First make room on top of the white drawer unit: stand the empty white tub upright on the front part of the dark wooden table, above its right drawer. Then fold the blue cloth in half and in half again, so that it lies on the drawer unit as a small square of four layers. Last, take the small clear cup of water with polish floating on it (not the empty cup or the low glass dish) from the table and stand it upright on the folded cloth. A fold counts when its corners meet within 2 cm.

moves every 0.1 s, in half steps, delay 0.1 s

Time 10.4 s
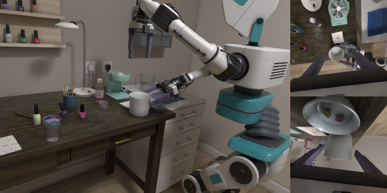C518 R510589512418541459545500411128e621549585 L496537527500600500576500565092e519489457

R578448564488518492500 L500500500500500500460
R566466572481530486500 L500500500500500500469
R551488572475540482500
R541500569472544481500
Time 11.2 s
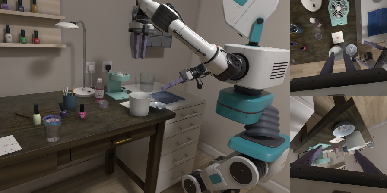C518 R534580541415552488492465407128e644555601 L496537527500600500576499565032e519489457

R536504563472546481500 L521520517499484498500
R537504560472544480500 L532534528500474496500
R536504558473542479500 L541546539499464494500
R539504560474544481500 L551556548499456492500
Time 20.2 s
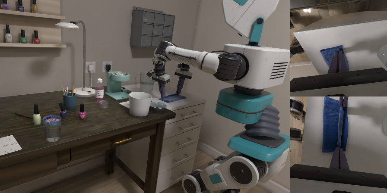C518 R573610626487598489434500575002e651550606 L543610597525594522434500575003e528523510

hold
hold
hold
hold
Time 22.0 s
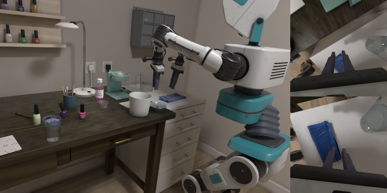C518 R557600621484599499475497597026e640545602 L525591583502597524471477593026e522506496

R469502453504554500500 L458474422497544534500
R469502453503554501500 L460474423497544534500e480478424
R469502454502556499500 L459472426496542532500e480488419
R470502452502556499500 L459472426496542532500e481498415
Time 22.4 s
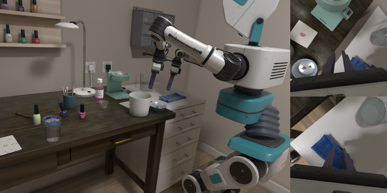C518 R551600611485599508517495598026e635548598 L516585566485596525510476597026e517498480

R470500450504554500500 L459472426497544534500e481506406
R470500450504554500500 L459472426499544533500e483520401
R472500455503550501500 L459470426498542531500e487532394
R476500460503542501500 L459470426498542531500e497536392
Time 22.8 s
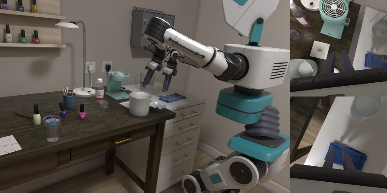C518 R544600599490598516556492583026e625548590 L507579549471590533547484587026e513500458

R481500471502530499500 L464472431497538529500e504544394
R488500481502520499500 L469476437498532525500e510550406
R496502491 L476482454497522519500
R499500498 L485488470498514512500
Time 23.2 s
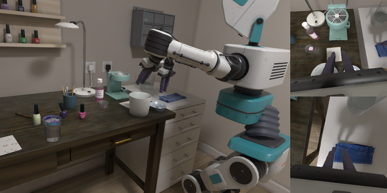C518 R540600594494598519572491569026e618546583 L499573535463583541571496571026e514510435

L494496485499508507500
hold
R500500500
hold
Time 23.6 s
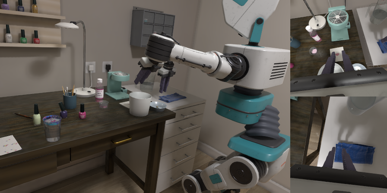C518 R540600594494598519571491569026e618546583 L498572532461582543574500567026e515513428

R500504500500500500505
R498516501
R499530503 L500500500
R498538501
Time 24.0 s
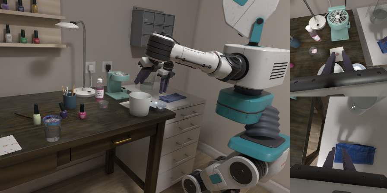C518 R540603594494598519571491569026e618547583 L498572532461582543574500567026e515513429

R498538501
R498532501
R501528502
R500524500
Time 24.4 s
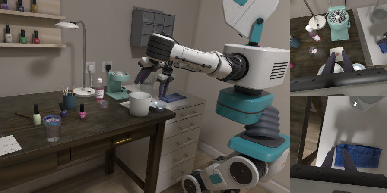C518 R540610594494598519571491569031e618550582 L498572532461582543574500567026e515513429

R500520500
R500512500
hold
hold
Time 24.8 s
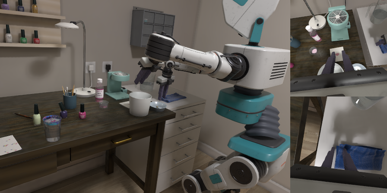C518 R540614594494598519571491569031e619552581 L498572532461582543574500567026e515513429

R500502500498500501469
hold
hold
hold
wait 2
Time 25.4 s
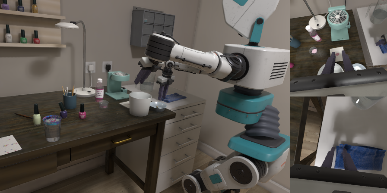C518 R540614594494598518571491569031e619552581 L498572532461582543574500567026e515513429

hold
hold
hold
hold
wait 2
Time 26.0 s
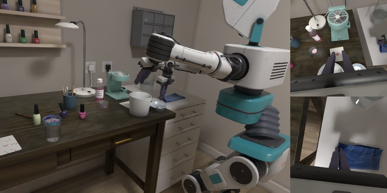C518 R540613594494598518571491569004e619552581 L498572532461582543574500567026e515513429

R505492507498500501500
R512476512495500504500
R520460522492500508500
R528452529491502508500
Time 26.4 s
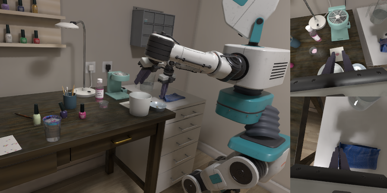C518 R542610596491598516571495570004e621552584 L498572532461582543574500567026e515513429

R532452534490502511500
R535456535488500512500e552508541
R538464538483500516500
R540472542482500519500
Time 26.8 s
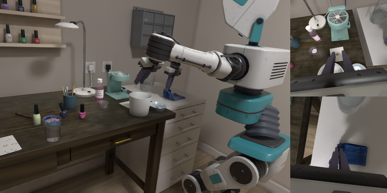C518 R549600604482598508572508569004e632552594 L498572532461582543574500567026e515513429

R541484545480500519500
R543494545480500519500
R543508545480500519500
R540518542480500519500
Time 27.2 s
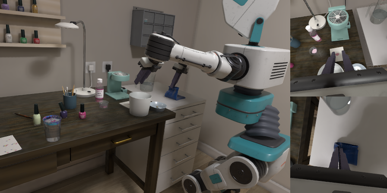C518 R559597614468594494569528567004e648557602 L498572532461582543574500567026e515513429

R533524536485500515500
R526526530488500512500
R520528522491500510500
R518530516494500507500
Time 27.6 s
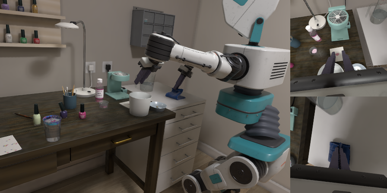C518 R566602621458589483565543563004e660562604 L498572532461582543574500567026e515513429

R514528513495500504500
R510522513495500504500
R505514507
R503506501
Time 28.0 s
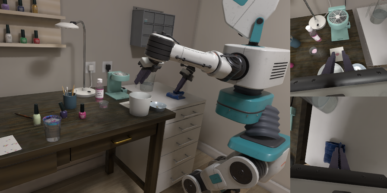C518 R568608624455587480564547561004e664564603 L498572532461582543574500567026e515513429

hold
hold
R500498500500500500520
hold
hold
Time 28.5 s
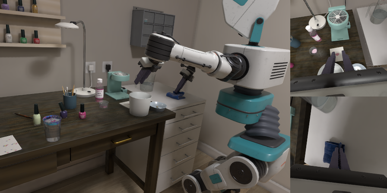C518 R569608624455587481564547561004e664565603 L498572532461582543574500567026e515513429

hold
hold
hold
hold
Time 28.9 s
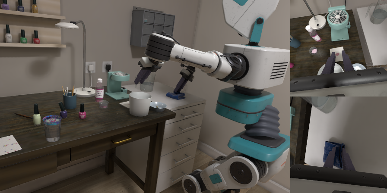C518 R568608624455587481564547561024e664565603 L498572532461582543574500567026e515513429

hold
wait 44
R508486503 L491500484500496500540
R514472507502500499500 L482498464501494502540
R512476512508500492500 L471496438502490504540
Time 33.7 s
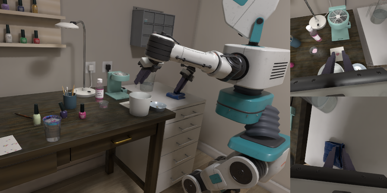C518 R569607624455587480564547561024e665564603 L497572531461582542573500568026e515514427

R505492515515500485500 L460498417502486504540
R496504517521500478500 L450498400502482504540
R493512518524500474500 L445496389502480506523
R499524518518500481500 L443496383502478506500e564586431
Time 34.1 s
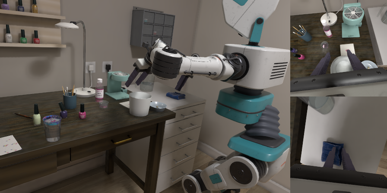C518 R570604628464593490568533566024e661560605 L489571513455580539566501575066e523526412

R507532517509500492500 L443496383502478506500e566580445
R507530510503500497500 L445494382501478506500e566572456
R503520503 L444496380501478506500e564562466
R500506500 L442496381502478506500e559554475
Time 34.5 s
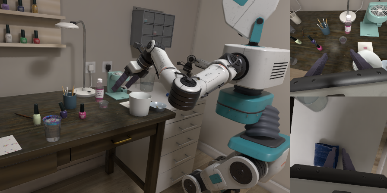C518 R571610631473596498570521568024e657559604 L476570487445577533553502585089e538545399

R501492502 L444496380502476506500e554542479
R500464500 L443494383501476508500e546532485
R504442500 L442496381501478506500e537528490
R528436503498500501500 L442498381502478506500e532520493
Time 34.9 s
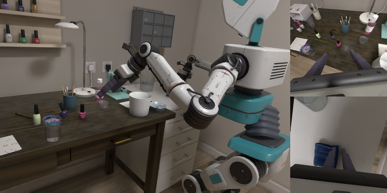C518 R571608631473596498570521568024e657558605 L464569461437574525538502592089e550555394

R557444506494500502500e543492514 L441500384501478508500e524514494
R592466511491500504500 L435510391501476508500e513510499
R614488512486500504500 L428526405503474507500e505494496
R616498511486500504500 L429542432501476508500e497480493
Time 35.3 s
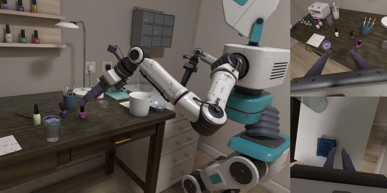C518 R583596632471596495570524567024e668556608 L450570435431571515522501597089e555558393

R602500510488500503500 L436552462501480506500e487486499
R575500507490500502500 L453544488502486504500e483494505
R547500504 L470532500502492504500e487498506
R523500503497498499500 L485516504e493500503
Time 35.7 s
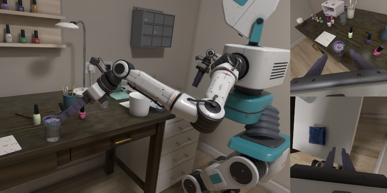C518 R605595635468594487569532564024e687557607 L437580424427568506508500600089e553556393

R507500501
hold
hold
L488514503500498500500
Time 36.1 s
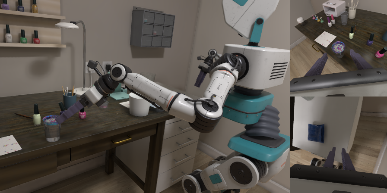C518 R608595635469594486569533565024e689557607 L435582425426567505506500600089e552556393

L474528505500494500500
L463536505500494500500e470474506
L459538505500494500500e466466508
L462536503e468464507
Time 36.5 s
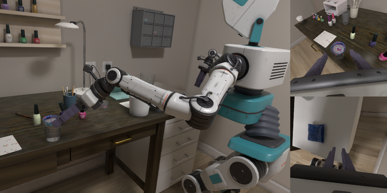C518 R608595635469594486569533565024e689557607 L430587425426567502503500600089e548553394

L468530503e471468508
L474528500e475466507
L476520500e477470508
L487512501e485486506
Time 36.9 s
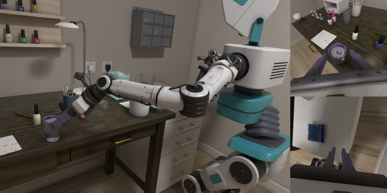C518 R608595635469594486569533565024e689557607 L423594426426567501502500600089e542545396

Le494494502
hold
L500500500
L500500500500500500497
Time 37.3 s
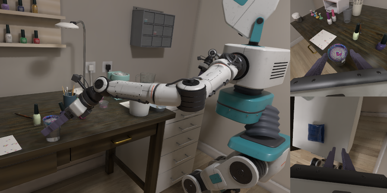C518 R608595635469594486569533565024e689557607 L421596426426567501502500600089e540543397

hold
hold
L500500500500500500496
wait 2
L500500500500500500497
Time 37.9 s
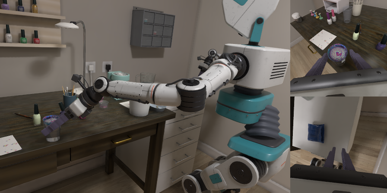C518 R608595635469594486569533565024e689557607 L421596426426567501502500600085e540543397

hold
L500500500500500500497
hold
L500500500500500500497
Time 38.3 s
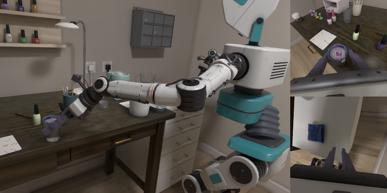C518 R608595635469594486569533565024e689557607 L421596426426567501502500600079e540543397

hold
L500500500500500500497
hold
L500500500500500500497
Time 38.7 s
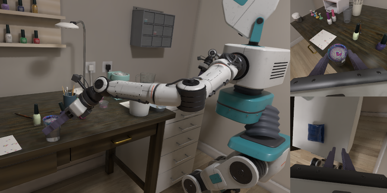C518 R608595635469594486569533565024e689557607 L421596426426567501502500600073e540543397

hold
L500500500500500500497
hold
L500500500500500500497
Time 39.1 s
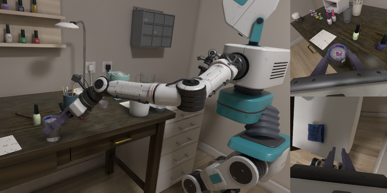C518 R608595635469594486569533565024e689557607 L421596426426567501502500600067e540543397

hold
L500500500500500500497
hold
L500500500500500500497
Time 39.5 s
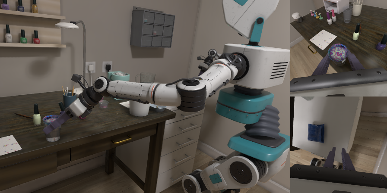C518 R608595635469594486569533565024e689557607 L421596426426567501502500600062e540543397

hold
hold
hold
hold
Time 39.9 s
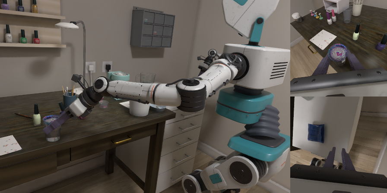C518 R608595635469594486569533565024e689557607 L421596426426567501502500600061e540543397

hold
L500486500
L502470504
L514456518500504500500
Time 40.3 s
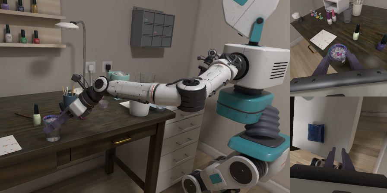C518 R608595635469594486569533565024e689557607 L421595426426567501501500600061e540543396

L534452533500506500500e516512491
L554464555498510501500e527518486
L568480577498516501500e527516486
L572492595500518500500e519508489
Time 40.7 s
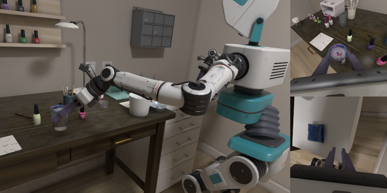C518 R608595635469594486569533565024e689557607 L428586433426567504506500600060e544545394

L569496610502518499500e508502494
L564498618502520499500e491494504
L559498622500520500500e475488513
L558500623500520500500e465482520
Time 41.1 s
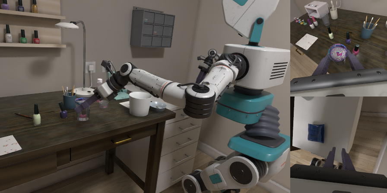C518 R608595635469594486569533565024e689557607 L443585456427567515520500598060e545545393

L557500621500520500500
L556500620502520499500
L557500621502520499500
L557500621500520500500
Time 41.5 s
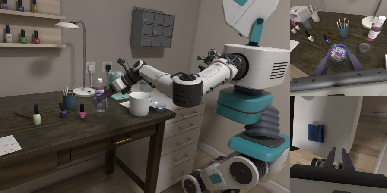C518 R608595635469594486569533565024e689557607 L456585483430567525534501594060e536539399

L557498621500520500500
L559500621502520499500
L559500621502520499500
L556500620500520500500
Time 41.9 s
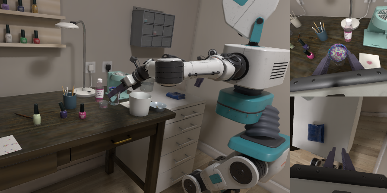C518 R608595635469594486569532565024e689557607 L469585511434567535548500588060e522528413

L556498620500520500500
L561498617500520500500
L565498616500520500500
L569500614502520499500
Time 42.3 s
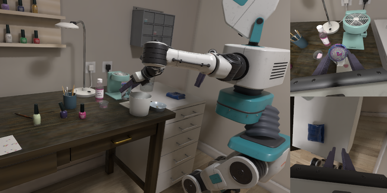C518 R608595635469594486569532565024e689557607 L482585537440567544560501580060e511519436

L572500612502520499500
L577500608500520500500e498486606
L582500604500522500500e505484598
L588502599502522499500
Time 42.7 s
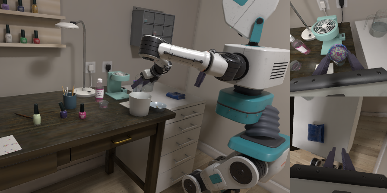C518 R608595635469594486569532565024e689557607 L498586562448567552571501570060e509516460

L591502596502520499500
L594502592500520500500
L599502588500520500500
L603504582502520499500e535504587
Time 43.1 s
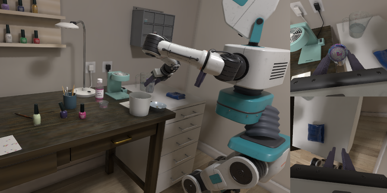C518 R608595635469594486569532565024e689557607 L518586584457567560581500558060e513515482

L605504581502520499500e544498586
L605504581500520500500e552496584
L604504579500520500500e556500578
L601504576502518499500e557508571
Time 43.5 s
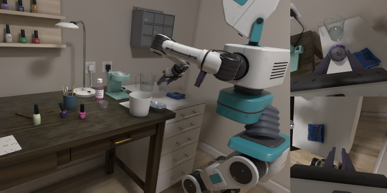C518 R608595635469594486569532565024e689557607 L541588603466568566589500545060e523515502

L594506571502518499500
L578508560501514502500
L562514547500510500500
L537528530502506499500
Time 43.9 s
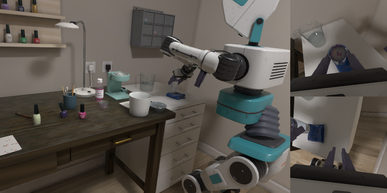C518 R608595635469594486569533565024e689557607 L562589619475567569594501534060e535518516

L516536517502504499500
L505534507
L501524502
L500518500
